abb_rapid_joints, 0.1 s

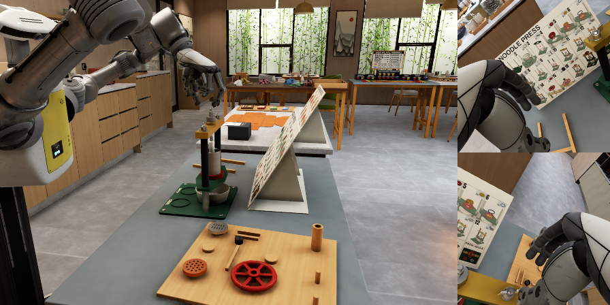R joints 119 53 -84 122 90 -98 121, 570 -81 356, 1 1 -100, 86 -51 1, 40, tips 14 22 134, 26 79 135, 6 79 136, -11 43 71. L joints 76 89 -46 106 -83 74 -160, 553 303 333, 0 0 -100, -94 34 0, 49, tips 13 -18 134, 25 -83 136, 7 -84 135, -11 -43 71. Torso joints 596. Base. Camera 508 -1041 492, 12 95 -29, 99 -13 -1
T_ROB_R: MoveAbsJ [119.0,53.4,-83.7,121.7,90.3,-98.4,120.5], vmax, fine, tool0;
T_ROB_R: g_MoveTo 40.1;
T_ROB_R: Set_thumb [14.0,22.3,133.8];
T_ROB_R: Set_index [26.0,78.7,135.2];
T_ROB_R: Set_middle [6.5,78.7,135.5];
T_ROB_R: Set_ring [-10.6,43.5,71.0];
T_ROB_L: MoveAbsJ [75.6,89.0,-46.4,105.9,-83.5,74.4,-160.3], vmax, fine, tool0;
T_ROB_L: g_MoveTo 48.7;
T_ROB_L: Set_thumb [13.3,-18.4,134.3];
T_ROB_L: Set_index [25.3,-82.8,135.8];
T_ROB_L: Set_middle [6.7,-83.6,135.4];
T_ROB_L: Set_ring [-10.7,-43.4,70.9];
Set_torso [595.7];
Set_base [0.0,0.0,0.0];

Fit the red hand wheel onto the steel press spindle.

T_ROB_R: MoveAbsJ [115.8,61.4,-85.3,126.3,85.8,-94.4,113.7], vmax, fine, tool0;
T_ROB_R: g_MoveTo 39.8;
T_ROB_R: Set_thumb [13.5,22.5,133.7];
T_ROB_R: Set_index [26.1,78.7,135.2];
T_ROB_R: Set_ring [-10.6,43.6,70.7];
T_ROB_L: MoveAbsJ [75.5,89.0,-46.4,105.9,-83.5,74.4,-160.4], vmax, fine, tool0;
T_ROB_L: g_MoveTo 48.4;
T_ROB_L: Set_thumb [13.1,-17.8,134.3];
T_ROB_L: Set_index [25.3,-82.7,135.8];
T_ROB_L: Set_middle [6.7,-83.7,135.6];
T_ROB_L: Set_ring [-10.8,-43.9,70.4];
Set_base [0.0,-0.1,0.0];
